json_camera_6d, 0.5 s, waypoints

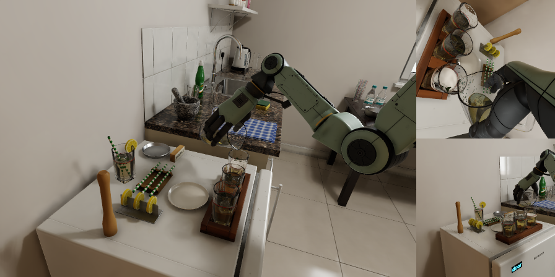R 62 -18 831, -25 57 78, -76 39 -52, 91, tips 20 5 149, 28 117 151, 5 112 150, -16 111 146. Camera 527, 9 -89 -45
{"arm": {"position": [0.062, -0.018, 0.831], "rotation": [0.602, 0.726, -0.332, -0.758, 0.389, -0.524], "gripper": 0.091, "thumb": [0.020, 0.005, 0.149], "index": [0.028, 0.117, 0.151], "middle": [0.005, 0.112, 0.150], "ring": [-0.016, 0.111, 0.146]}}

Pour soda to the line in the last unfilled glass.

{"arm": {"position": [0.063, -0.019, 0.830], "rotation": [0.600, 0.730, -0.328, -0.758, 0.388, -0.524], "gripper": 0.076, "thumb": [0.022, 0.042, 0.145], "index": [0.029, 0.107, 0.153], "middle": [0.004, 0.099, 0.150], "ring": [-0.016, 0.111, 0.146]}}
